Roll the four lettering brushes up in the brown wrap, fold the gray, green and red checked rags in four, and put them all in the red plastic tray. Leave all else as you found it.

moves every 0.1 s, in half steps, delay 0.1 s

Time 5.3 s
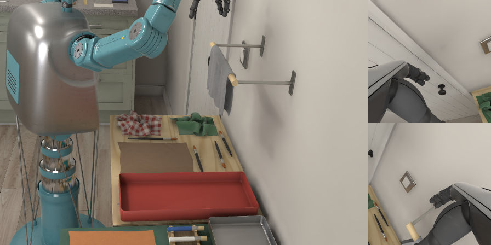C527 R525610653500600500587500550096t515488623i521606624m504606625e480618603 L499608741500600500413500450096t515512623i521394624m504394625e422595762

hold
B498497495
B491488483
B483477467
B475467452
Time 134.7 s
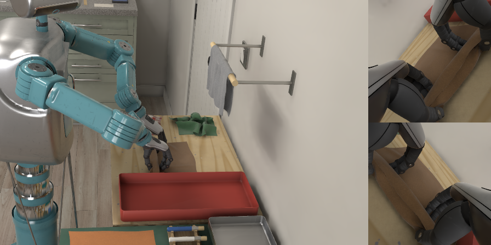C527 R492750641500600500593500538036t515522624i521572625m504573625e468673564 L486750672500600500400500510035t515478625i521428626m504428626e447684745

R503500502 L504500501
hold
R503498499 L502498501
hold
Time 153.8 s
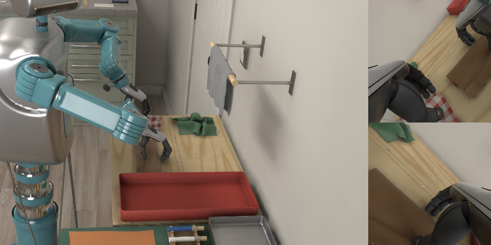C527 R489750657500600500599500514052t515514624i521580625m504581625e471680583 L468732700500600500400500503029t515475624i521431625m504431625e428671773

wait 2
Rt500501500i500499500
Rt500507500i500493500m500494500
Rt500512500i500488500m500489500
Rt500512500i500488500m500488500
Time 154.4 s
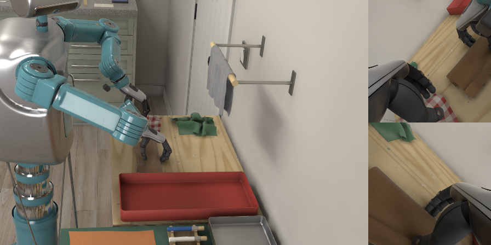C527 R489750657500600500599500514046t515517624i521577625m504578625e471680583 L468731700500600500400500503029t515475624i521431625m504431625e428671773

Rt500510500i500488500m500489500
Rt500509500i500489500m500489500
Ri500499500m500493500
Rt500504499i500496499m500499500
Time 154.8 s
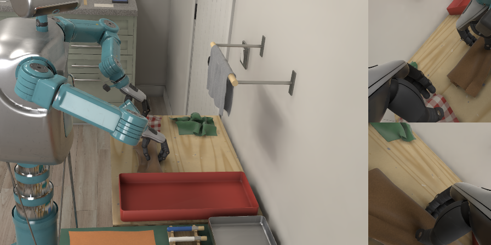C527 R489750657500600500599500514021t515528624i521563626m505564625e471680583 L468731700500600500400500503029t515475624i521431625m504431625e428671773

Rt501508498i499493498m500498499
Rt501509498i499491498m500497499
Rt501509498
Rt501510497i500492498m500497499
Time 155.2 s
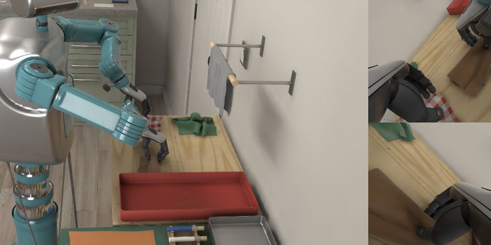C527 R489750657500600500599500514017t515530624i521561625m504563625e471680583 L468731700500600500400500503029t515475624i521431625m504431625e428671773

Rt501511497i500492498m500496499
hold
R502502501
Rt501511497i500491497
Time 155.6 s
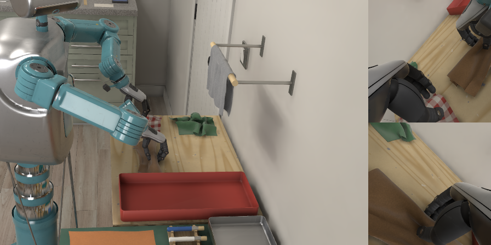C527 R489750657500600500599500514016t515531624i521561625m504562625e471680583 L468731700500600500400500503029t515475624i521431625m504431625e428671773

hold
hold
hold
hold
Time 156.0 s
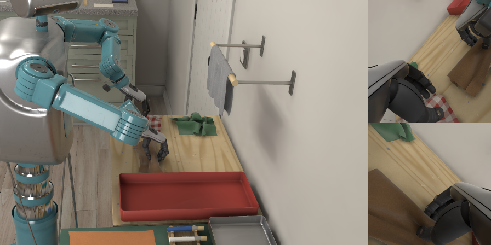C527 R489750657500600500599500514016t515531624i522560625m504562625e471680583 L468732700500600500400500503029t515475624i521431625m504431625e428671773

hold
R503502499
hold
hold
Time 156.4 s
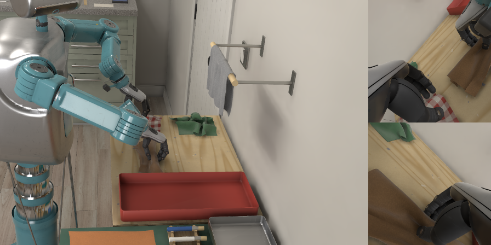C527 R489750657500600500599500514016t515531624i522560625m504562625e471680583 L468731700500600500400500503029t515475624i521431625m504431625e428671773

hold
hold
hold
hold
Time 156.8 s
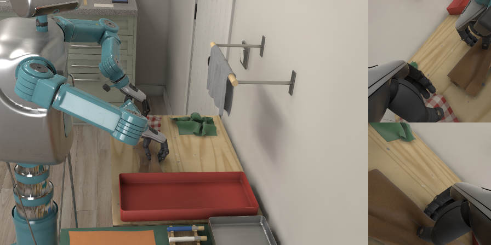C527 R490750657500600500599500514016t515531624i522560625m504562625e471680583 L468731700500600500400500503029t515475624i521431625m504431625e428671773

hold
hold
hold
hold
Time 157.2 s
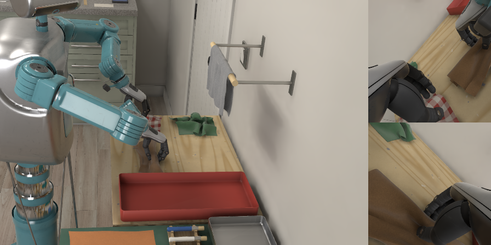C527 R490750657500600500599500514016t515531624i522560625m504562625e471680583 L468731700500600500400500503029t515475624i521431625m504431625e428671773

R503498499
R503494499e504490501
R502488501
R499482502
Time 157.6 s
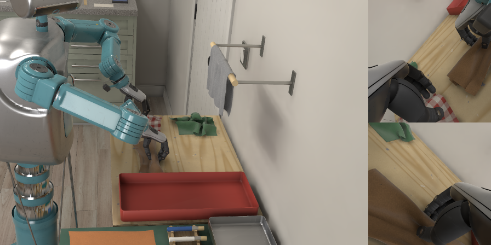C527 R490749657500600500599500514015t515531624i522560625m504562625e471679583 L468732700500600500400500503029t515475624i521431625m504431625e428672773

R500478500
R501476498
R500472500
R499470502
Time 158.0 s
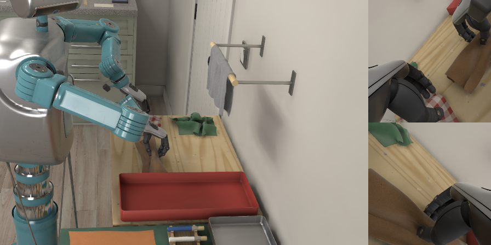C527 R490744657500600500599500514015t515531624i522560625m504562625e472677583 L468731700500600500400500503029t515475624i521431625m504431625e428672773

R498470499
R498470499
R497470501e506478499
R497470501
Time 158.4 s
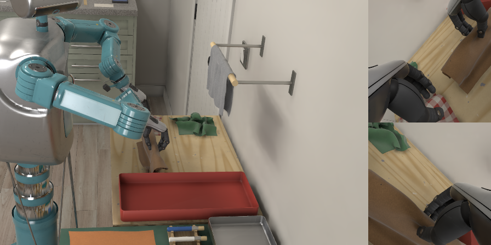C527 R489738657500600500599500514015t515531624i522560625m504562625e473673582 L468731700500600500400500503029t515475624i521431625m504431625e428672773

R497472501
R500472500
R498472499
R498474499
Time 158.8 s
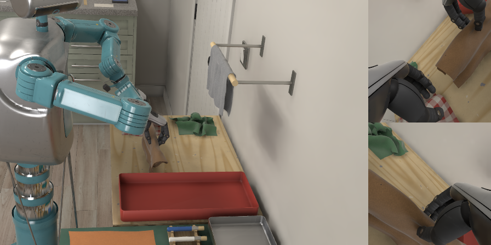C527 R489731657500600500599500515015t515531624i522560625m504562625e474670581 L468732700500600500400500503029t515475624i521431625m504431625e428672773

R498478499
R497482501
R499486502
R500490500
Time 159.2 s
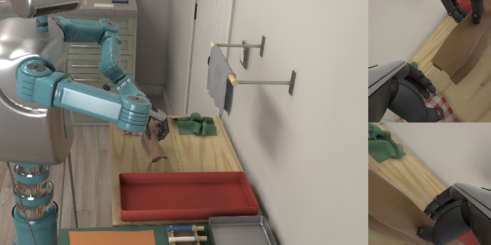C527 R488727657500600500599500514015t515531624i522560625m504562625e474668581 L468732700500600500400500503029t515475624i521431625m504431625e428672773

hold
Rt501511497
hold
hold
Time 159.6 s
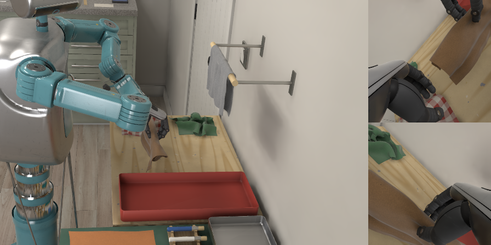C527 R488727657500600500599500514015t515531624i522560625m504562625e474668581 L468732700500600500400500503029t515475624i521431625m504431625e428672773

hold
hold
hold
hold
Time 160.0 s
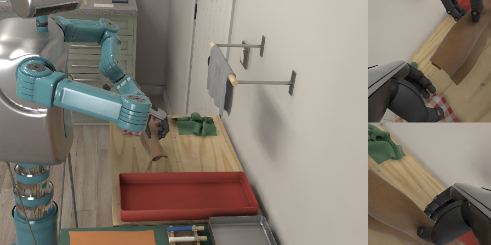C527 R488727657500600500599500514015t515531624i522560625m504562625e474668581 L468732700500600500400500503029t515475624i521431625m504431625e428672773

hold
hold
hold
hold
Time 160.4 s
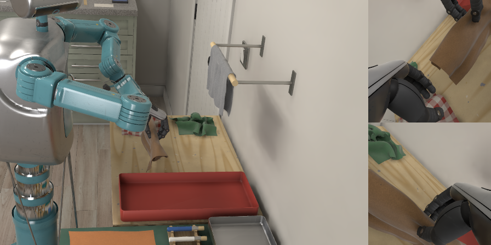C527 R488727657500600500599500514015t515531624i522560625m504562625e474668581 L468732700500600500400500503029t515475624i521431625m504431625e428672773

hold
hold
hold
hold
hold
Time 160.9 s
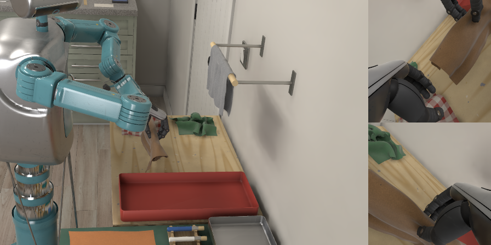C527 R488727657500600500599500514015t515531624i522560625m504562625e474668581 L468732700500600500400500503029t515475624i521431625m504431625e428672773

hold
hold
hold
hold
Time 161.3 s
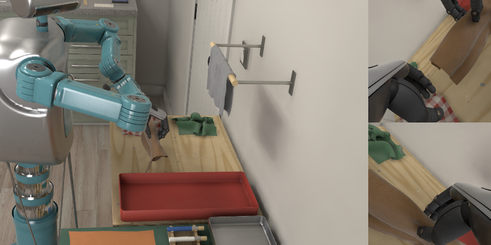C527 R488727657500600500599500514015t515532624i522560625m504562625e474668581 L468732700500600500400500503029t515475624i521431625m504431625e428672773

hold
hold
hold
hold
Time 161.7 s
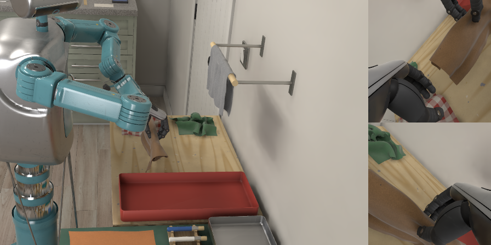C527 R488727657500600500599500514015t515532624i522560625m504562625e474668581 L468732700500600500400500503029t515475624i521431625m504431625e428672773

hold
hold
hold
hold
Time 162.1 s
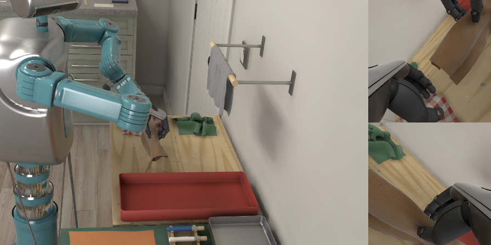C527 R488727657500600500599500514014t515532624i522560625m504562625e474668581 L468732700500600500400500503029t515475624i521431625m504431625e428672773

hold
hold
hold
hold
